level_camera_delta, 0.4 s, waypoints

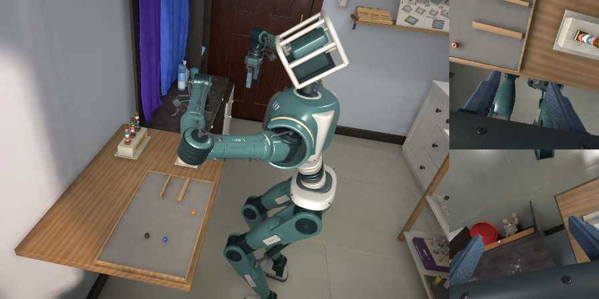R 187 583 1435, 0 100 -1, -34 0 -94, 110. L -35 652 1029, 0 100 0, 16 0 99, 60. Base. Camera 883, 6 57 82, 100 -10 0

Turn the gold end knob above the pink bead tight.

R500501500501500500500 L504498490499500500500 B500500500
